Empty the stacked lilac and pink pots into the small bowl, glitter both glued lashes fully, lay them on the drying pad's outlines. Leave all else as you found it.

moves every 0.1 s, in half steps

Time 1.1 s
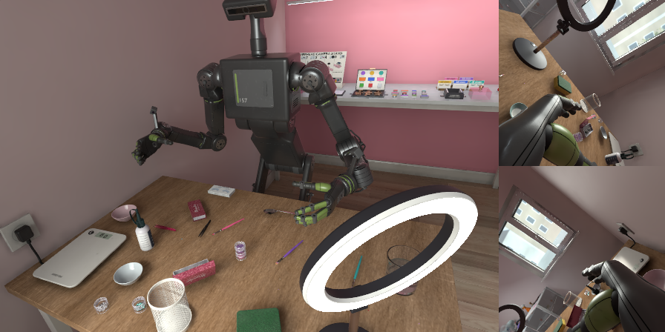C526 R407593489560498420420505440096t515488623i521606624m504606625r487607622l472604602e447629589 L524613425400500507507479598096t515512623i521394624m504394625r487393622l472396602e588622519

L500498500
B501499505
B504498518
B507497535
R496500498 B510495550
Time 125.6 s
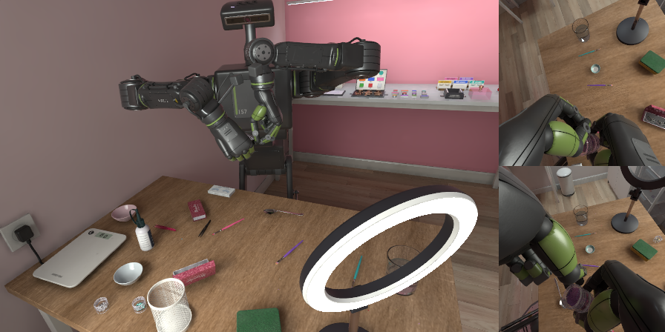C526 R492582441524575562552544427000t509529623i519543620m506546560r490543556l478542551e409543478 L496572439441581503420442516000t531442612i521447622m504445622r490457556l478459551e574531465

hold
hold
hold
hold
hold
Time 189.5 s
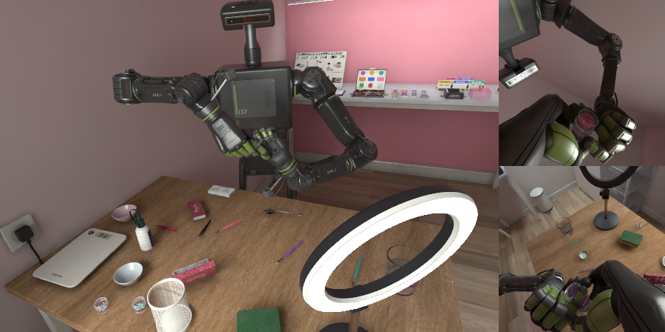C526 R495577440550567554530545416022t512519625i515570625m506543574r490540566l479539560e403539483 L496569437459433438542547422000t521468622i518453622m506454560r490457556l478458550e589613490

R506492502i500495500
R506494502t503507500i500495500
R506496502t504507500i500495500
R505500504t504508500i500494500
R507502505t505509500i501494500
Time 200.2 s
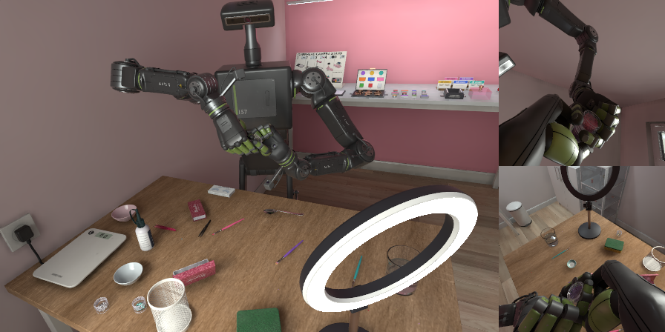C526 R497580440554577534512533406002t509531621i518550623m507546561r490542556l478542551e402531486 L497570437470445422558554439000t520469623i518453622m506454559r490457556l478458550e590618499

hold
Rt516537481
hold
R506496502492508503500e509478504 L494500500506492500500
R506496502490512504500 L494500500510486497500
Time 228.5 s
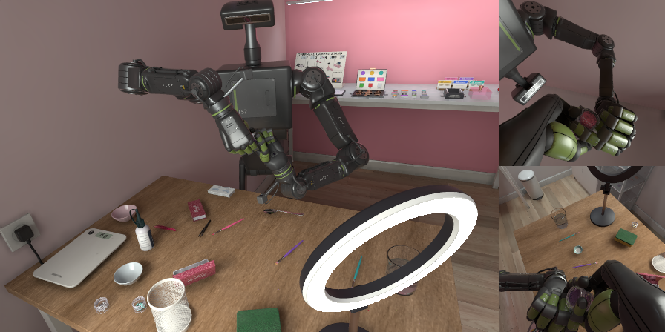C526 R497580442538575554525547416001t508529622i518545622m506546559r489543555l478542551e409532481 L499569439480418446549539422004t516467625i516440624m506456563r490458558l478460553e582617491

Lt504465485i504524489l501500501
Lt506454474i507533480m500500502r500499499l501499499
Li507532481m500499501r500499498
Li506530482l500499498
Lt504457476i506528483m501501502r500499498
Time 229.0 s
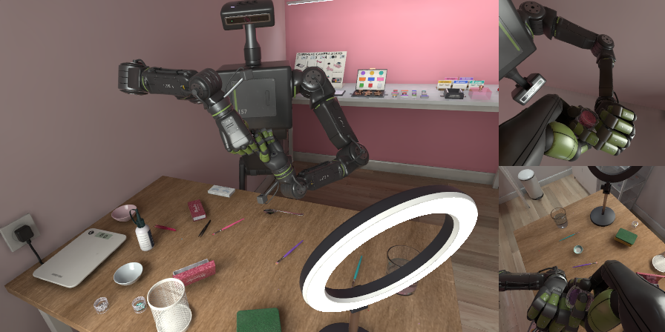C526 R497580442538575554525548416001t508529622i518545622m506546559r489543555l478542551e409532481 L499569439480418446549539422000t519463624i517445622m506454561r490458558l479459553e582617491

hold
Ll500500499
hold
hold
hold
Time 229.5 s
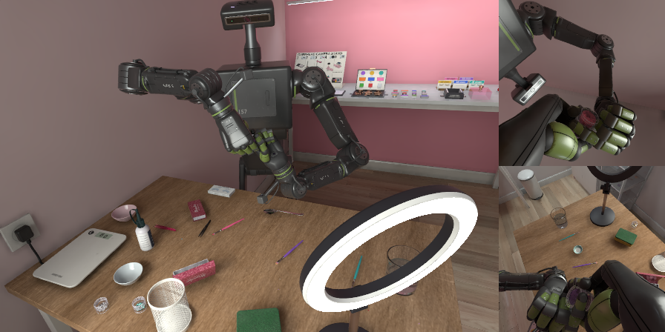C526 R497580442538575554525548416001t508529622i518545622m506546559r489543555l478542551e409532481 L499569439480418446550539422000t519464624i517445622m507454561r490457556l478459551e582617491

R504498502494506500500e500486506 L493496506506496502500
R504498500487514499500 L491496505512488503500e496514516
R504498502485516500500 L491496507516484502500t503456475i506528484m500501502r499500499e495518522
R504498502485516500500 L493496506516486502500
R506500500489510500500 L494496504510490502500
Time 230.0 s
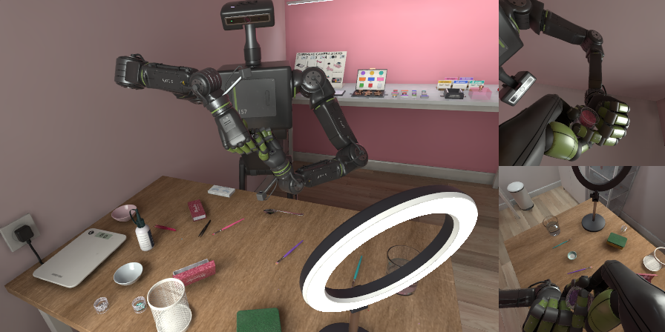C526 R497579441544580542516539409001t507529622i518545622m506546560r489543555l478542551e407528485 L499569439486424437556546431000t520464624i517445622m507454560r490457556l478459551e583620495

R506500500
L495498502503498503500
hold
hold
hold
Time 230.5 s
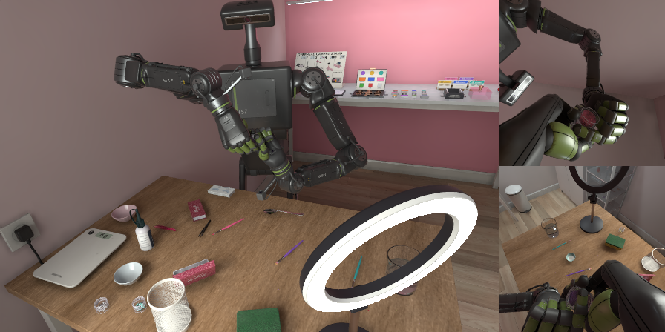C526 R497580441544580541516538409002t507529622i518545622m506546560r489543555l478542551e406528485 L499569439487424436557547432000t520464624i517445622m507454559r489457556l478459551e583620496

hold
hold
R504500500491508501500 L492496503508492501500
R504500500487512501500 L493494501514488503500
R506500502485514500500t515543480i507471479 L494494504516486504500
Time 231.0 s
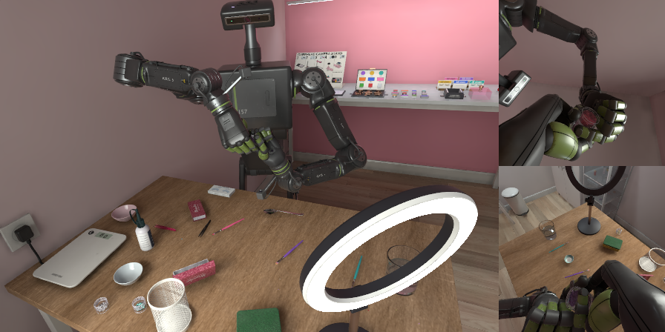C526 R497579440545581537512535407002t506528622i518545622m506546560r489543555l478542551e406526486 L499569438489426434559549436000t520463624i517445622m507455559r489457556l478459551e582621497

R505502504485514500500 L494494504514486503500
L495494502510488502500
R507504503493506501500
hold
hold
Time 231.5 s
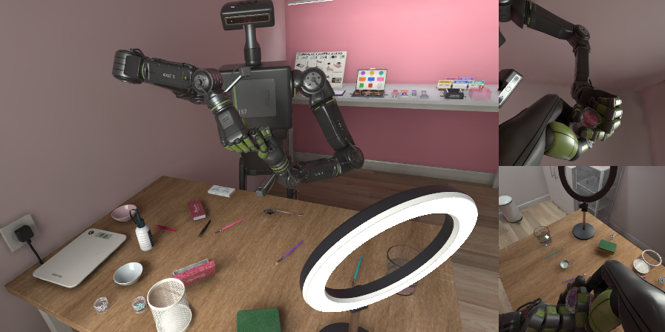C526 R496579440547583530508530405001t505529622i518544622m507546559r489543555l478542551e405524487 L499569438492430429562552441000t520464624i517445622m507454560r489457556l478459551e582623500

hold
hold
hold
Rt515542481i507471479
hold
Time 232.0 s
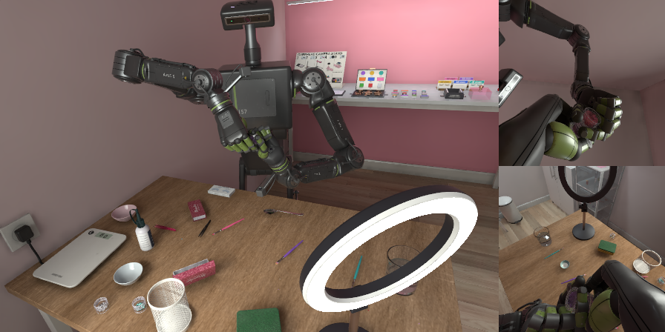C526 R496579440547583530508530405001t505529622i518544622m507546560r489543555l478542551e405524487 L499569438492430429562552442000t520464624i517445622m507454560r489457556l478459551e582623501

hold
hold
hold
hold
hold
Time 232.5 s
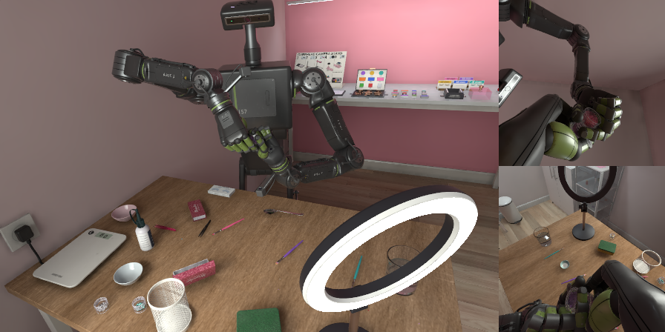C526 R496579440548583529508529405001t504529622i518544621m507546560r489543555l478542551e405524487 L499569438492430429562552442000t520464624i517445622m507454560r489457556l478459551e582624501

R506504507496506500500 L493494501505494504500
R506504507494508500500 L493494501507492505500
R508504507493508501500 L493492501507492505500
R509504506493506501500 L496492500507492503500
hold
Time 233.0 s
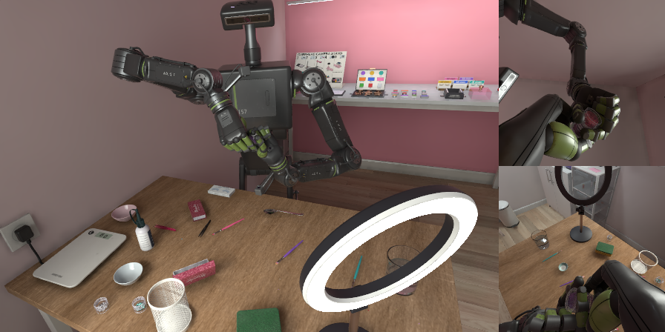C526 R496579439549583525505526404001t503529622i518544622m507546560r489543555l478542551e405523488 L499569439495433426563555446000t520463625i516444623m507454561r489457556l478459551e580625503

L494492500503494503500
hold
L494494500
hold
hold
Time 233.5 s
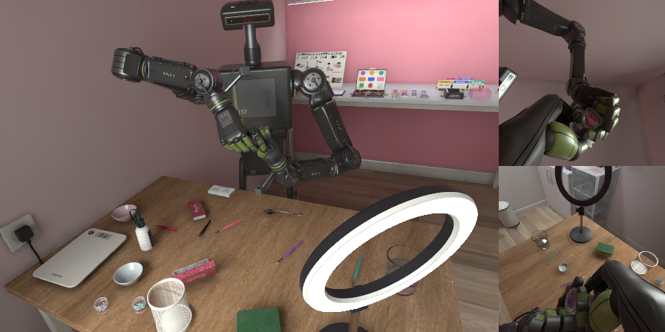C526 R496579439549583525505526404001t503529622i518544622m507546560r489543555l478542551e405523488 L499570438495433426564555446000t520464625i516444623m507454561r489457556l478459551e580625503

hold
hold
hold
hold
hold
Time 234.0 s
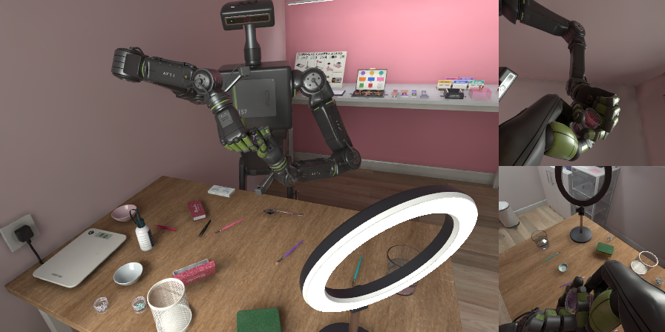C526 R496579439549583525505526404001t503529622i518544622m507546560r489543555l478542551e405523488 L499570438495433426564555446000t520464625i516444623m507454561r489457556l478459551e580625503

Lt502458477i506527485
Lt500463482i504522489
Lt500467485i504519491
Lt499469487i503516493
Lt499471488i503515493
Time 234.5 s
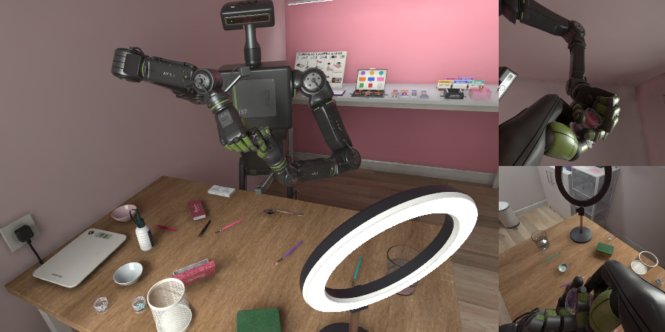C526 R496579439549583525505526404001t503529622i518544622m507546560r489543555l478542551e405523488 L499570438495433426563556446000t519464625i516444623m507454561r489457556l478459551e580626503

Lt499472489i502513494
Lt499473490i502513495
Lt499474490i502512495
Lt499475490
Li502512495
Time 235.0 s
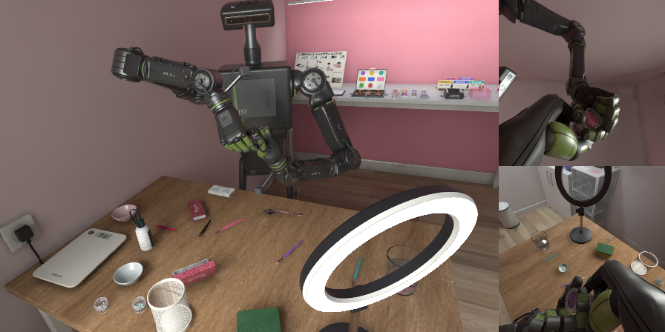C526 R496579439549583525505526404001t503529622i518544622m507546560r489543555l478542551e405523488 L499570438496434425563556447001t518464625i516442624m507454561r489457556l478459551e580626503

hold
Lt500476491
Lt500474490i503514494
Lt502462481i505525487r500500501
Lt504456474i507531481
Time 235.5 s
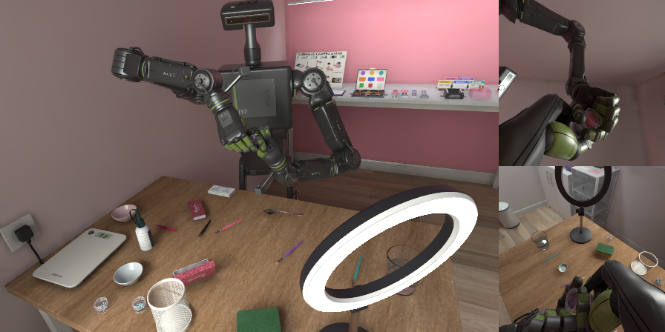C526 R496579439549583525505526403001t503529622i518544622m507546560r489543555l478542551e405523488 L499570438496434425563556447001t518464625i516442623m507454561r489457556l478459551e580626503

Lt504456474
Lr500500499
hold
hold
hold
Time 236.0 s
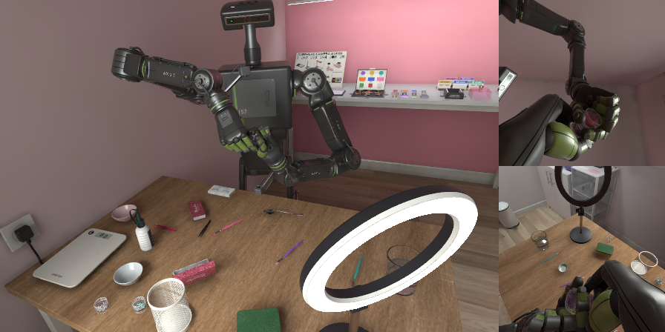C526 R496579439549583525505526404001t503529622i518544621m507546560r489543555l478542551e405523488 L499570438496434425564556447000t519463624i516444623m507454561r490457556l478459551e580626503

R508506507497502503500t515536487i505476485
R507506509493492506500t514529491i504482490m500500502
R507504509489480511500t513521495i502489495
R506504511487476512500t511516498i501493497
R504504510487474512500t509513499i501495498
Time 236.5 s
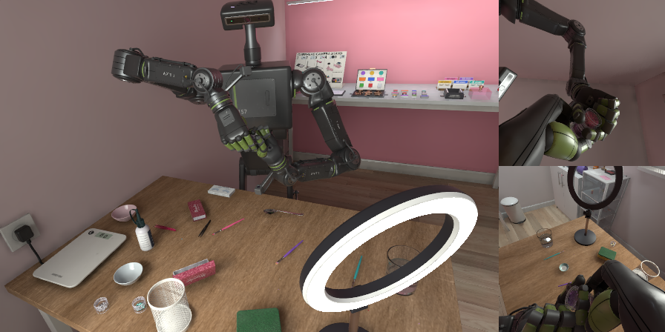C526 R496579440542587526516521404004t507528623i517547623m507546560r489543555l478542551e405524488 L499569439496433425564556447000t519464624i516444623m507454561r490457556l478459551e580626504

R504504510486474514500t506510499i501496498m500499502e510496497
R504504510488474513500t504508499i501496499m500499502e510494497
R506504511500476511500t502507499i500496499m500499502r500500501
R507504509512480507500i500496499m500499503l501499501
R505506509519482508500t502506499i501496498r500500502
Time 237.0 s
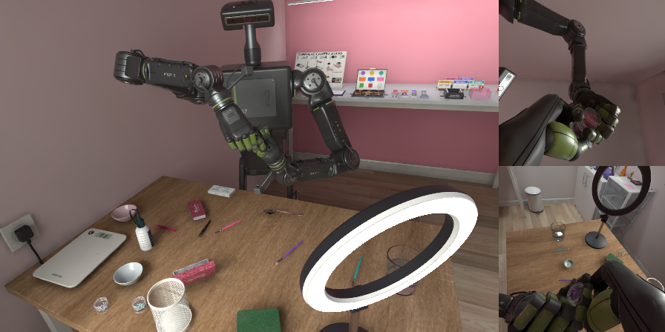C526 R495579440528590532536522409006t510527624i517551625m507546561r490543556l478542551e407526486 L499569439497434425564556448000t519463624i517444622m507454561r490457556l478459551e579626504

R505504509519482506500i501496499m500499504r500499502l501499502
R505504509519480506500t502506499
R504502510521480506500i500497499m500499505r500499502l501500502
R506502511521480506500
R507502509519482506500t501506499
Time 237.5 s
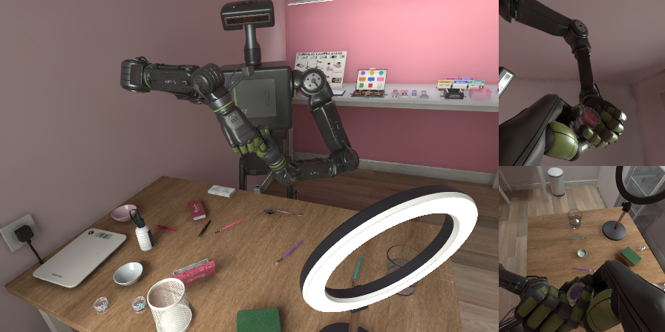C526 R495579442517584552548539422006t512527624i517552625m507544562r490542559l479541554e413531480 L499569438497435424564557449000t520463624i517444622m507453561r490457556l478459551e579627504

R507502509514488503500m500500505r500500501l500499501
hold
hold
Rm500500505
L496494500
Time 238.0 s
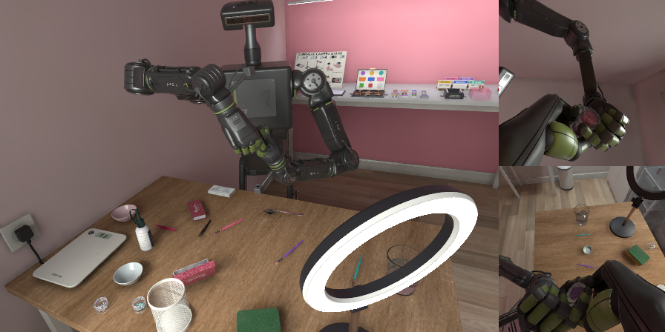C526 R495579442514581557551544426006t512527624i517552625m507544563r490542560l478540554e415532479 L499569438497435424564557449000t520463624i517444622m507453562r490457556l478459551e579627504

hold
hold
hold
hold
hold
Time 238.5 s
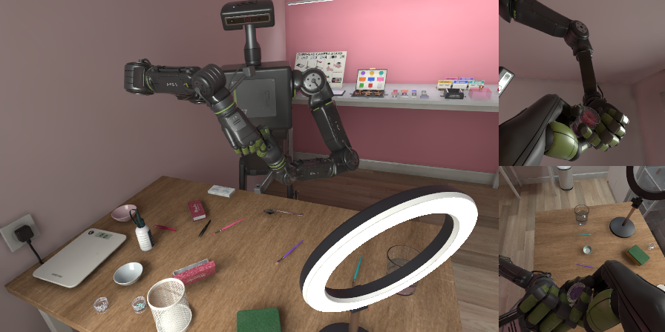C526 R495579442514581557551544426006t512527624i517552625m507544563r490542560l478540554e415532479 L499569438497435424564557449000t520463624i517444622m507453562r490457556l478459551e579627504

R501504507504494502500
R500504506507492503500
R498506506509490504500
R498508506512488503500
R498508506512488503500
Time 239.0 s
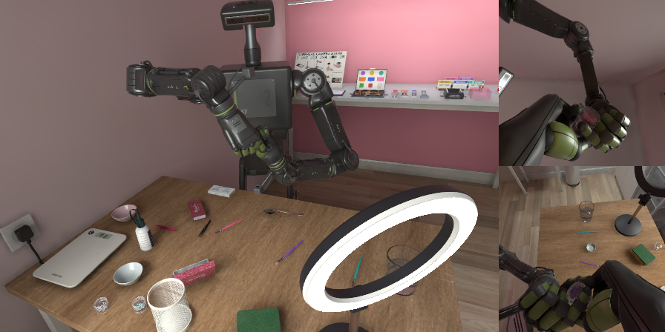C526 R494579442510578562555548432007t514526625i517552625m507544564r490542560l478540554e417534477 L498570438497435424565557449000t521462624i517444622m507453562r490457556l478459551e579627504

R500506506512490503500
hold
R501506507504496502500
hold
hold
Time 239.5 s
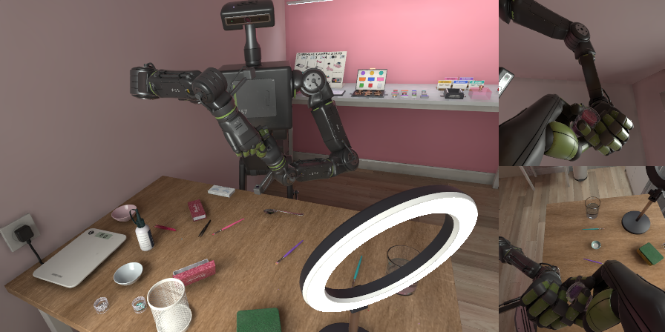C526 R494579442506575566557551436007t515526625i517552625m507544564r490542560l478540554e419535476 L498570438497435424564557449000t521462624i517444622m507453561r490457556l478459551e578627504

hold
R500506504t495515496i503485494m500500504r500500501l501500501
Rt496529489i506471484l501500500
Rt499543480i507461472m500500502r500500499l500501499
Rt500543479m500501501r500501497l500501498
